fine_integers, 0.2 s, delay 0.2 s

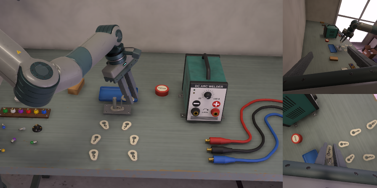R 528 -607 91, 23 -21 -95, -97 -12 -21, 21. L 508 -62 313, 32 -87 -37, -82 -45 34, 128. Camera -372 -1409 964, 62 53 -58, 66 -75 3
52782,-60719,9097,-23023,20791,-4911,2111,50767,-6225,31318,19064,-8495,9941,12800

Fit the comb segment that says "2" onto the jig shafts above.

53577,-56084,8386,-28571,14362,-3324,1584,50777,-6222,31318,19051,-8497,9953,12800
